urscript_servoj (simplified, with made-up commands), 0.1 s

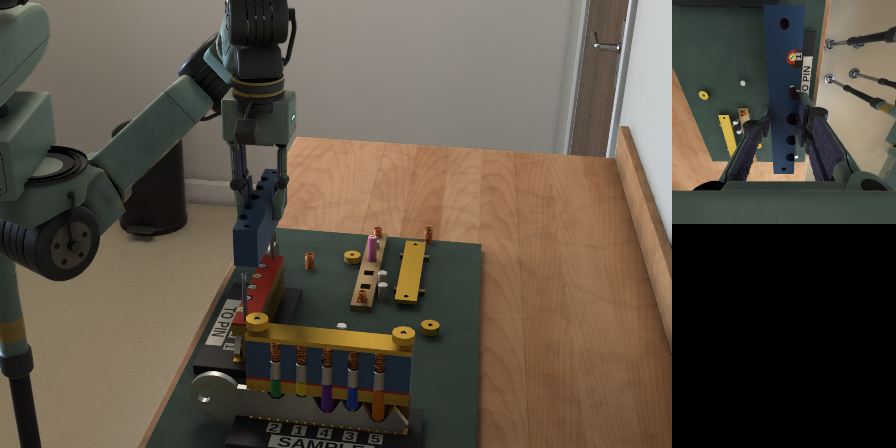R joints -52 113 49 113 49 114 19, 532 -74 212, 1 0 -100, -99 15 -1, 30. Torso joints 569. Base. Camera 616 -1220 744, 1 90 -44, 100 0 2
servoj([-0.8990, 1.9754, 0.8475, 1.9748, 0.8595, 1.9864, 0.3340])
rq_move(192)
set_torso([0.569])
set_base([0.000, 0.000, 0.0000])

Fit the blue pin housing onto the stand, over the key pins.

servoj([-0.9136, 1.9660, 0.8380, 2.0000, 0.8492, 1.9821, 0.3207])
rq_move(213)
